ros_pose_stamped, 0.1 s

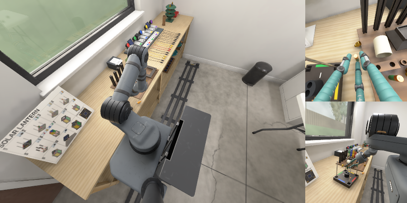R 455 -303 44, 71 -1 -70, 34 -87 35, 33. Base. Camera -31 107 840, 23 -48 -85, -90 -43 0
pose: {position: {x: 0.4548, y: -0.3033, z: 0.0444}, orientation: {x: 0.893, y: 0.231, z: 0.372, w: 0.100}}
gripper: {position: 0.0325}
base: {forward: 0.0000, left: 0.0000, turn_left: 0.000}

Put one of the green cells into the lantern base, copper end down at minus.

pose: {position: {x: 0.4553, y: -0.3031, z: 0.0444}, orientation: {x: 0.894, y: 0.232, z: 0.371, w: 0.100}}
gripper: {position: 0.0000}
base: {forward: -0.0001, left: -0.0001, turn_left: 0.000}
